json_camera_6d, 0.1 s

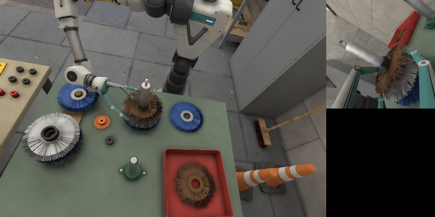R -125 -43 760, 92 38 3, -23 49 84, 124, tips 0 13 191, 83 48 200, -83 48 200. Base. Camera 782, 17 -52 -84
{"arm": {"position": [-0.125, -0.043, 0.760], "rotation": [-0.306, 0.785, -0.539, -0.225, 0.490, 0.842], "gripper": 0.124, "thumb": [0.000, 0.013, 0.191], "index": [0.083, 0.048, 0.200], "middle": [-0.083, 0.048, 0.200]}, "base": [0.000, 0.000, 0.000]}

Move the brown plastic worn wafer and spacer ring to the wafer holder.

{"arm": {"position": [-0.126, -0.043, 0.760], "rotation": [-0.307, 0.785, -0.539, -0.225, 0.490, 0.842], "gripper": 0.124, "thumb": [0.000, 0.037, 0.174], "index": [0.073, 0.042, 0.201], "middle": [-0.071, 0.041, 0.202]}, "base": [0.000, 0.000, 0.000]}
